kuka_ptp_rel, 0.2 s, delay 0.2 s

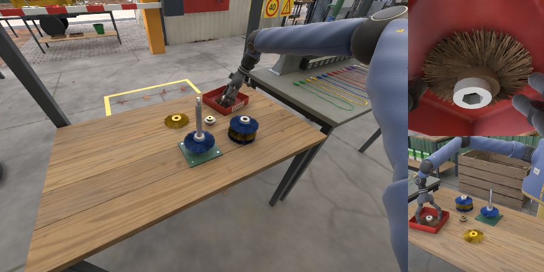R joints 106 27 -121 65 -52 42 -33, 1003 -161 28, 1 45 -89, -99 12 5, 113, tips 0 -71 177, 15 73 178, -15 58 178. Torso joints 464. Camera 139 -7 535, 73 -3 -68, -4 -100 0

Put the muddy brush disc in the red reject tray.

GRIP(135.1)
SET_thumb({thumb_x 0.0, thumb_y -8.1, thumb_z 0.0})
SET_index({index_x 0.0, index_y 7.5, index_z 0.9})
SET_middle({middle_x 0.0, middle_y 16.5, middle_z 0.0})
